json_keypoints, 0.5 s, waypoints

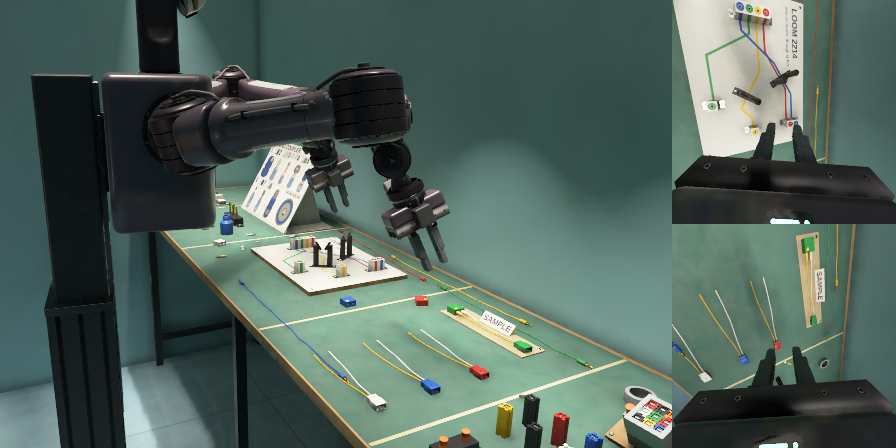R 507 -240 191, 38 -17 -91, 92 0 38, 24. L 506 245 192, 38 18 -91, 92 0 39, 24. Base. Camera -36 -1134 526, 35 90 -25, 93 -36 2
{"right": {"points": [461.3, -219.5, 300.6, 486.5, -240.4, 183.0, 526.9, -240.4, 199.8]}, "left": {"points": [460.7, 223.8, 301.0, 526.7, 245.4, 200.6, 486.0, 245.3, 183.6]}, "base": [0.0, 0.0, 0.000]}

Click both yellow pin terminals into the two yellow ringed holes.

{"right": {"points": [460.2, -219.9, 300.8, 485.4, -240.8, 183.3, 525.8, -240.8, 200.1]}, "left": {"points": [459.6, 223.3, 301.5, 525.6, 244.8, 201.2, 485.0, 244.8, 184.1]}, "base": [95.9, -12.2, 0.108]}
